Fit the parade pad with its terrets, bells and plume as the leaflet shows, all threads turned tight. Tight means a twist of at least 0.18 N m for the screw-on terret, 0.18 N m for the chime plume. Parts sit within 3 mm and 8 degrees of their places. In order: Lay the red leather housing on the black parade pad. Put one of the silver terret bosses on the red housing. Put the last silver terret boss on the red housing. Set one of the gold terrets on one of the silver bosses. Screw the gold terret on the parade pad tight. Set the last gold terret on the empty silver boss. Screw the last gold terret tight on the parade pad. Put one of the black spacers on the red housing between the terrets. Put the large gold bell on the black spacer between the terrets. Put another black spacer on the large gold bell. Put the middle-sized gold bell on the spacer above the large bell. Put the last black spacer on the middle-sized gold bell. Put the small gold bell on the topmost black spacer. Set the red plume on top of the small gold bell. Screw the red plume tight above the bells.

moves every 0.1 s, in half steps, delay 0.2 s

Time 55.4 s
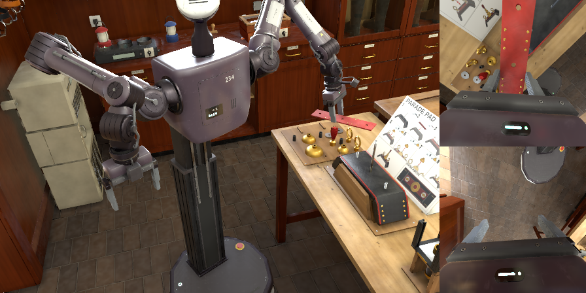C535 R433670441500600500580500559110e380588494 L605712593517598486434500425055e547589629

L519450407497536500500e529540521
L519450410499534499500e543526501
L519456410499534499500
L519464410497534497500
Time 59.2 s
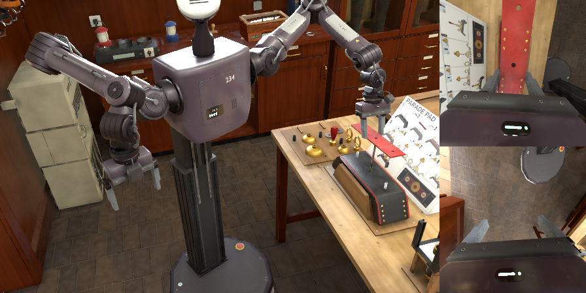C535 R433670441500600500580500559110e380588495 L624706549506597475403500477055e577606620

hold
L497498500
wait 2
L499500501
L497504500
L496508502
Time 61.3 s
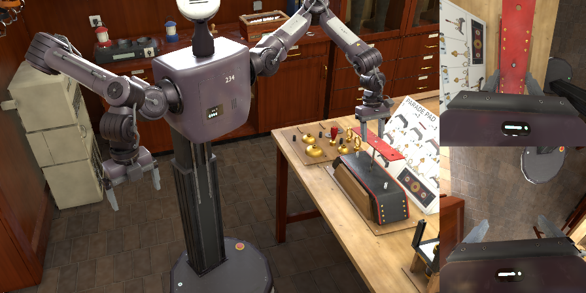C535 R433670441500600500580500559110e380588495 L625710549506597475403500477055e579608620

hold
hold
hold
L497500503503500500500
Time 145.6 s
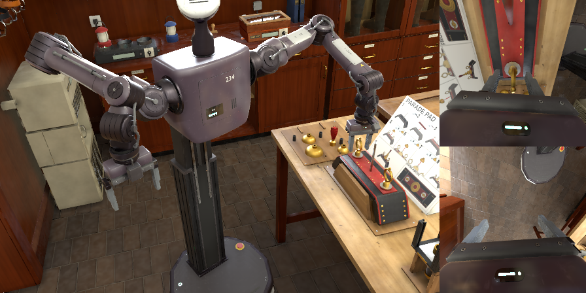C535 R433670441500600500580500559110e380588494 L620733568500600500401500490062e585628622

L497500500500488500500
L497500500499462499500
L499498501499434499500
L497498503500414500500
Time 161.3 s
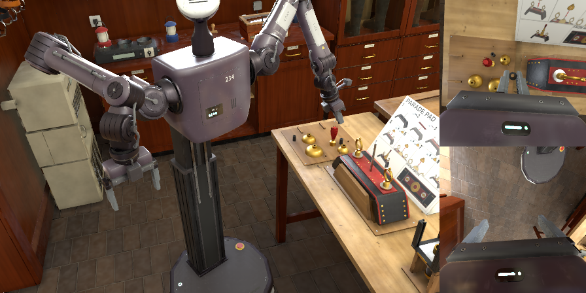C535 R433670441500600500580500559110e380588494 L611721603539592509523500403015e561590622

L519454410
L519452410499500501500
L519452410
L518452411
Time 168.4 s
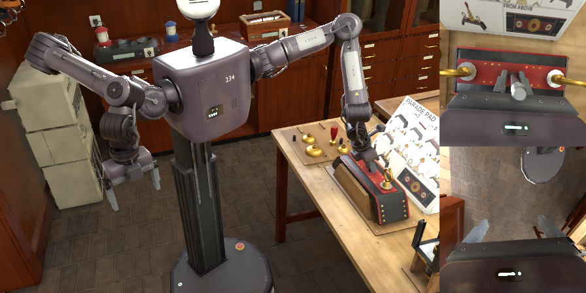C535 R433670441500600500580500559110e380588495 L626739543541591510523500403030e597615581

hold
L499494501
L499486501
L499472501
L497456503
L499440501
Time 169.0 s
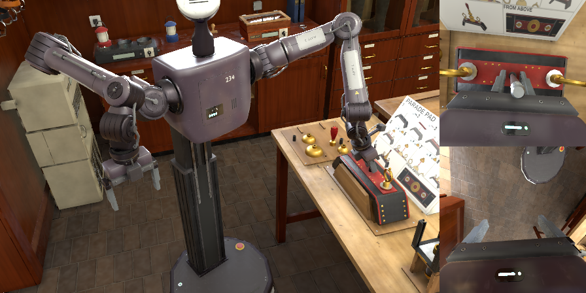C535 R433670441500600500580500559110e380588495 L626738543541591510523500403030e597615581

L497426503
L499412501
L499404504500500500507e471456536
L495404509500502500500
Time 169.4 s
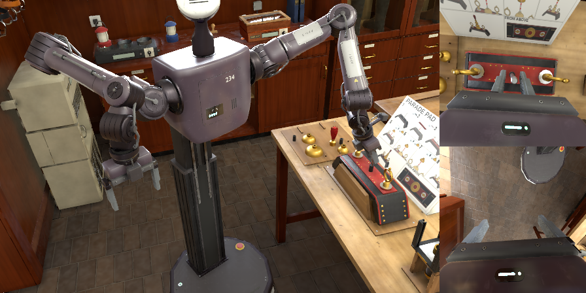C535 R433670441500600500580500559110e380588495 L626725543541591509523500403030e594609589

L491408516500504500500
L486426530500506500500
L480446544501510499500
L473474554501514499500e455488565
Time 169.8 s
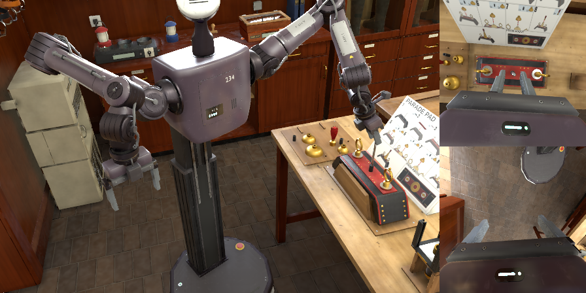C535 R433670441500600500580500559110e380588495 L625705545541591508521499402037e586600600

L468498565500516500500e447484562
L463522571500518500500e441482557
L460540574500520500500e440478543
L460552574500520500500
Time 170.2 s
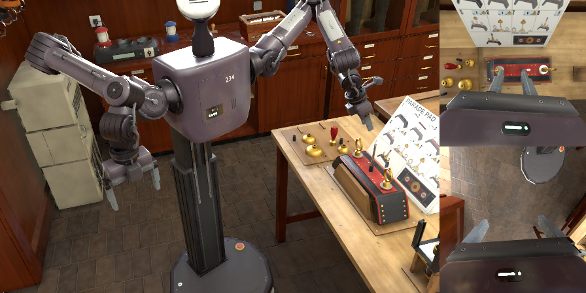C535 R433670441500600500580500559110e380588494 L620698556542591504511500401037e576597615

L460554574500518500500
L460556574500518500500
L460558574501518501500
L459558576501520501500
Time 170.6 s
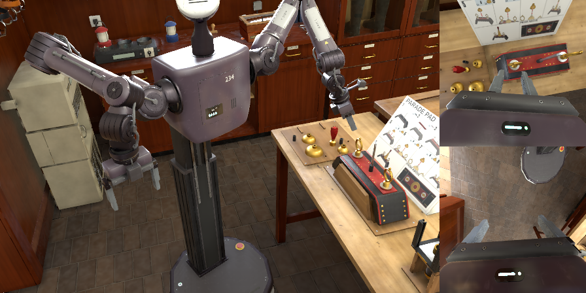C535 R433670441500600500580500559110e380588494 L611709572543590498496500400037e563592623

L459556576499520501500
L462554576500518500500
L460556574500518500500
L459558573500520500500
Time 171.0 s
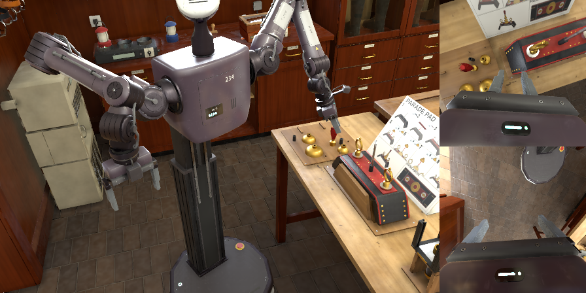C535 R433670441500600500580500559110e380588494 L603722588541591492482500402037e558591625

L463558571500520500500
L467560564500516500500
L470560554500514500500
L478558539499510499500
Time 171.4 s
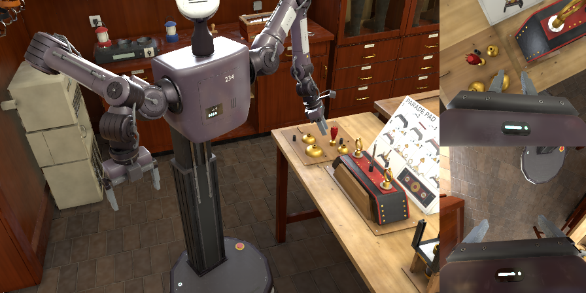C535 R433670441500600500580500559110e380588494 L595735604540591486468500405037e563597627

L483554528500508500500
L488544516e522548506
L493532507
L497520503
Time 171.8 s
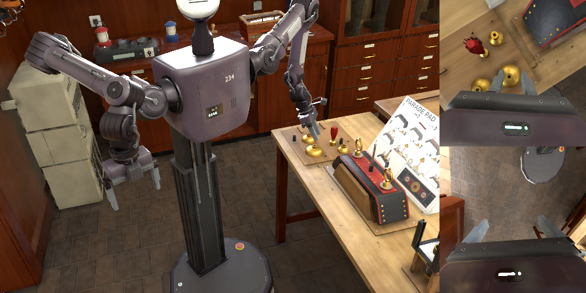C535 R433670441500600500580500559110e380588494 L590748614538591482459499409037e572610629

L497512503
hold
hold
hold
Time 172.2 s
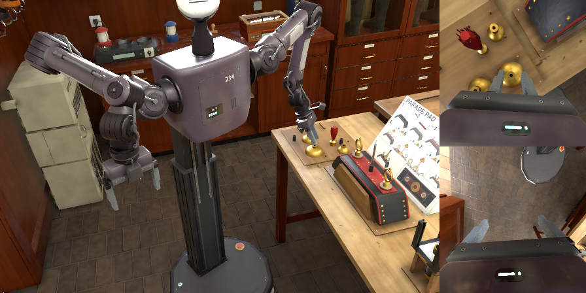C535 R433670441500600500580500559110e380588494 L589753615538591483459500409037e574616629

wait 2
L500508503
L502516504
L503526503
L501532501e526538486
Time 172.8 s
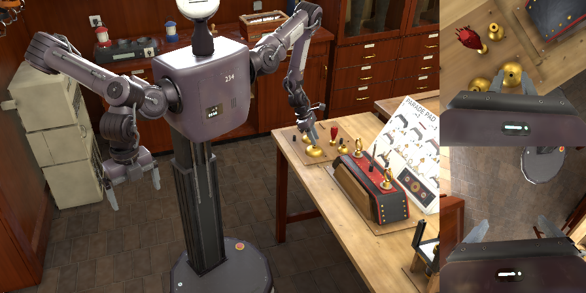C535 R433670441500600500580500559110e380588494 L589754615538591483459500409037e575617629

L499526501
L497514500
L497506500
hold
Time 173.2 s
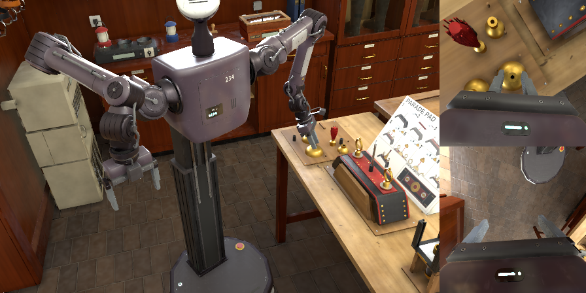C535 R433670441500600500580500559110e380588494 L590760615538591483459500409037e579623627

hold
L499498501499500499463
hold
hold
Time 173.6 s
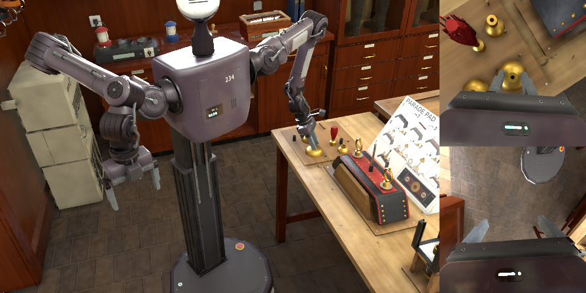C535 R433670441500600500580500559110e380588494 L590761615538591483459500409037e579624627

hold
hold
hold
hold
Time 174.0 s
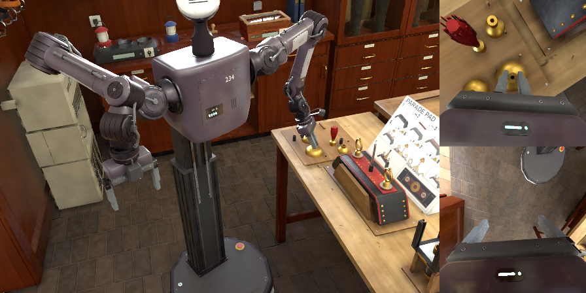C535 R433670441500600500580500559110e380588494 L590761615538591482459499409020e579625627

hold
L497494500
L497484500
L499468501
L499454499
L501436496
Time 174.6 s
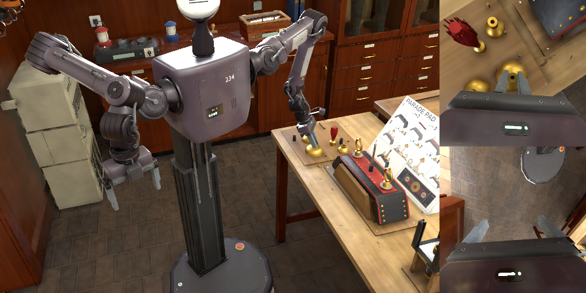C535 R433670441500600500580500559110e380588494 L590759615538591482459499409020e579623627

L504420490500498500500
L508410483500496500500
L513408471500492500500e445404483
L519412461500490500500e443412476
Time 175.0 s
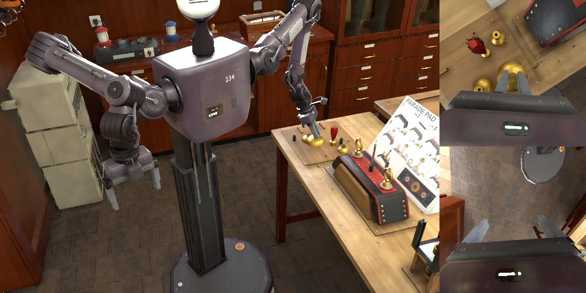C535 R433670441500600500580500559110e380588494 L591744614538591483460500408020e572608627

L527418449500486500500e447422469
L534428439500484503500e456438466
L537434431500482503500
L539440427500480500500
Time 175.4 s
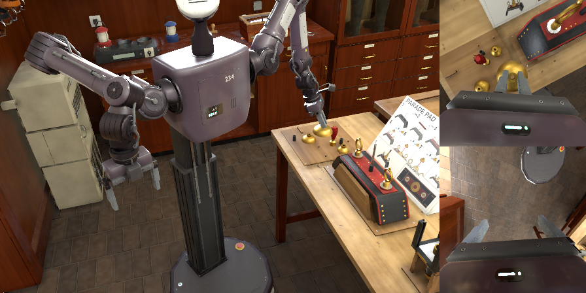C535 R433670441500600500580500559110e380588494 L596725604539591487469500405020e560589622

L540446423500480500500e485484489
L542448420499480501500e490510520
L544446421499478501500e505536539
L543446423500478503500e532556542
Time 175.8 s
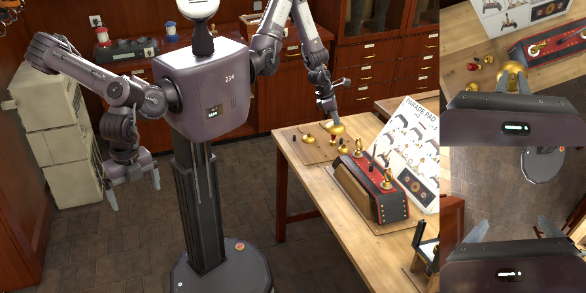C535 R433670441500600500580500559110e380588494 L605713587539592493483500401020e555581617

L544446424501478501500e556558521
L545446423500478500500
L542448420499480501500
L540454420499480501500
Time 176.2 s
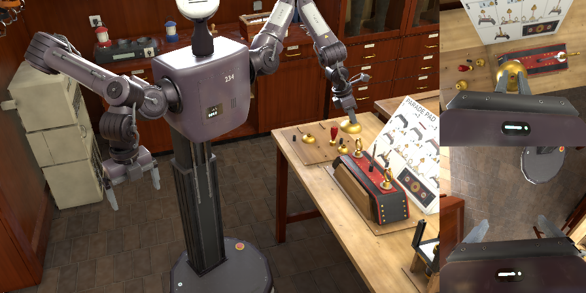C535 R433670441500600500580500559110e380588494 L614701570538592500500500400020e561591624

L538462424500480500500e570518440
L532476435500482500500e557508433
L525490445499486501500e541502437
L518504459499490499500
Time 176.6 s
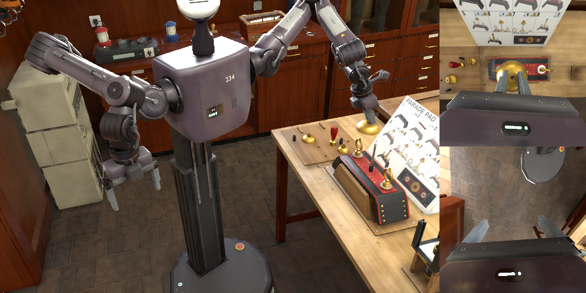C535 R433670441500600500580500559110e380588494 L624692552536593506516500401020e576596614

L511516472499494499500
L506526487
L503530497
L497528500
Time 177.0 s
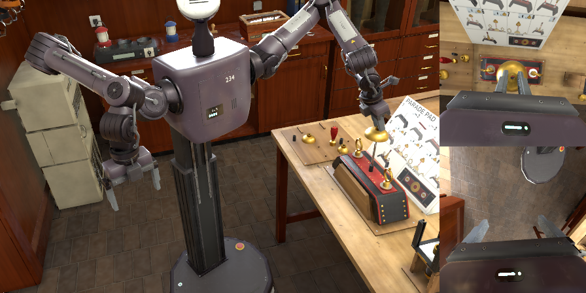C535 R433670441500600500580500559110e380588495 L628695544535593509523500403020e583597602

L497522503
L497514503
L497508500
L497502500
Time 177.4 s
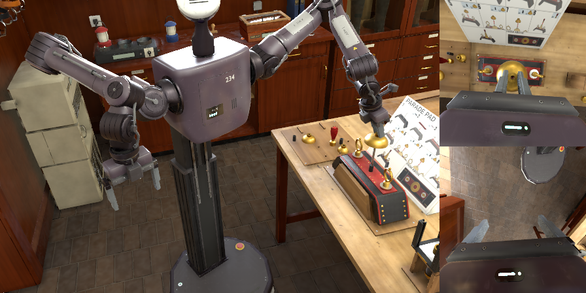C535 R433670441500600500580500559110e380588495 L628701544535593508523500403020e586599600

hold
L497498503
hold
hold
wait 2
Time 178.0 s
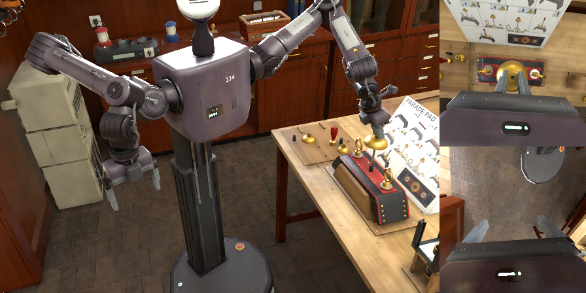C535 R433670441500600500580500559110e380588495 L628702544536593508523500403020e586600600

L497502500
L497508500
L497512500
L497510500
L499508501
L499506501
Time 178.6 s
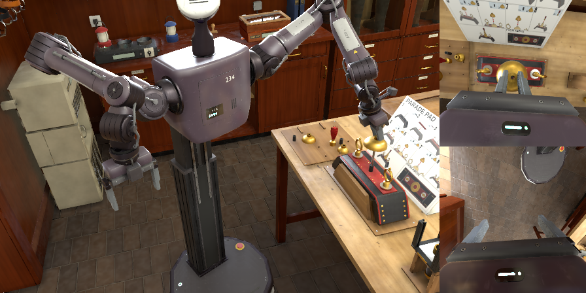C535 R433670441500600500580500559110e380588495 L628704544536593508523500403020e587600599

L497504503
hold
hold
hold
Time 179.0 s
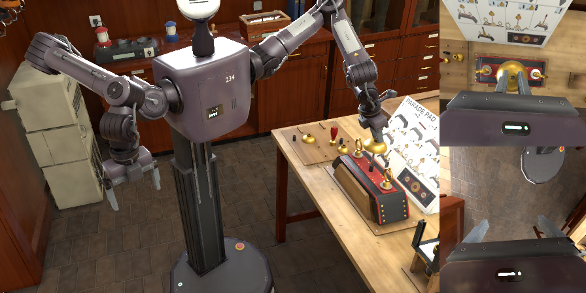C535 R433670441500600500580500559110e380588495 L628706544536593508523500403020e588601598

L499498501
L501502501
L501504501
L501506501
L503508503
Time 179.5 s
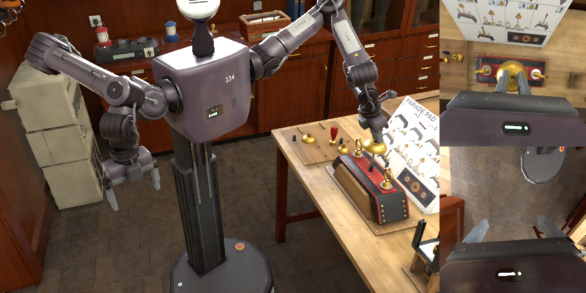C535 R433670441500600500580500559110e380588495 L628707544535593508523500403020e588601598

L503508503
L503506503
hold
L503500503
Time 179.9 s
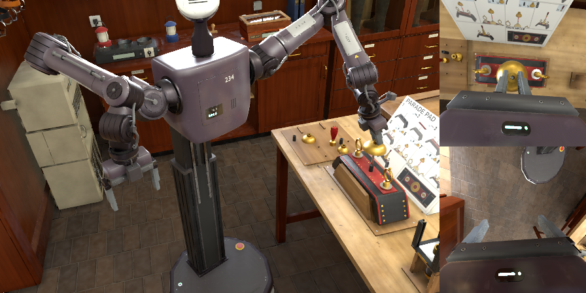C535 R432670441500600500580500559110e380588494 L628708544535593508523500403020e588602598

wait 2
L501502501501500496500
L500504503501500493500
L499506501501500493500
L499508501501500493500
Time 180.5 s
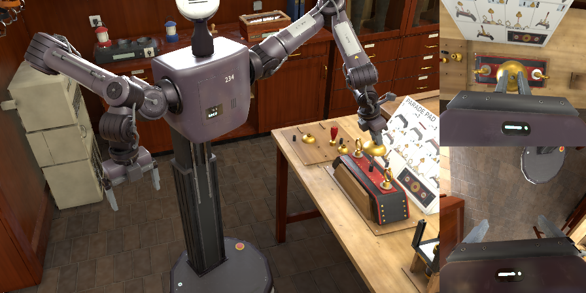C535 R433670441500600500580500559110e380588494 L628709544536593509523500403020e589602597

L499518501
L499532501500500497500
L499546501
L499554501
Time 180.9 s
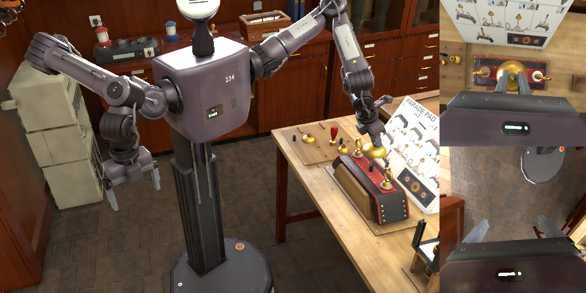C535 R433670441500600500580500559110e380588494 L628712544541591509523500403020e590603595

L499556501
L499552501
L499540501
L499530501
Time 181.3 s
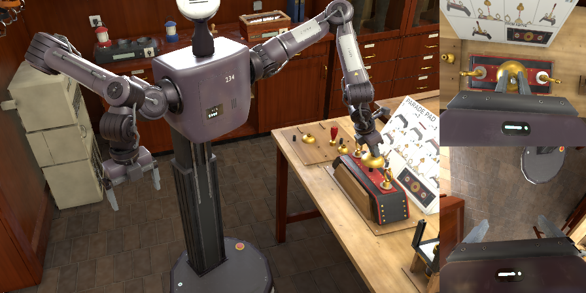C535 R433670441500600500580500559110e380588494 L628724544541591509523500403020e593608590

L497520500
L499512501500500500517
hold
hold
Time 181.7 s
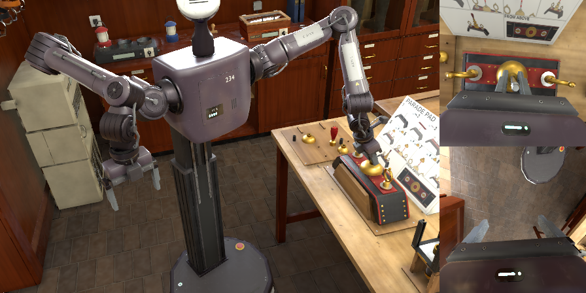C535 R433670441500600500580500559110e380588495 L628732544541591509523500403020e595611586

hold
hold
hold
hold
